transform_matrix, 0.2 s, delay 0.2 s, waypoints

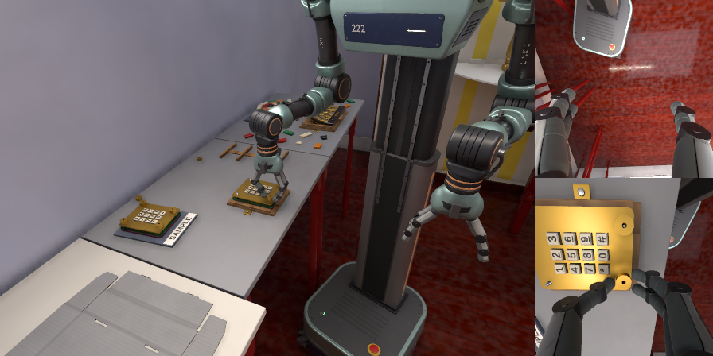R 300 -232 55, 0 0 -100, -37 93 0, 22, tips 0 -21 145, 12 19 147, -12 19 147. L 263 250 115, 0 0 -100, -21 98 0, 126, tips 0 75 145, 12 -74 147, -12 -74 147. Base. Camera 875 346 621, -60 -61 -53, -69 72 -6
right matrix: -0.928 -0.373 0.002 0.300 -0.373 0.928 0.003 -0.232 -0.003 0.001 -1.000 0.055; gripper: 0.022; thumb: 0.000 -0.021 0.145; index: 0.012 0.019 0.147; middle: -0.012 0.019 0.147
left matrix: -0.977 -0.212 0.000 0.263 -0.212 0.977 0.002 0.250 0.000 0.002 -1.000 0.115; gripper: 0.126; thumb: 0.000 0.075 0.145; index: 0.012 -0.074 0.147; middle: -0.012 -0.074 0.147
base: 0.000 0.000 0.000

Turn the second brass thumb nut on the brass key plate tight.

right matrix: -0.274 -0.962 0.006 0.300 -0.962 0.274 0.001 -0.231 -0.003 -0.006 -1.000 0.055; thumb: 0.000 -0.021 0.146; index: 0.012 0.018 0.147
left matrix: -0.977 -0.212 -0.001 0.262 -0.212 0.977 0.002 0.250 0.000 0.002 -1.000 0.115
base: -0.001 0.000 0.000
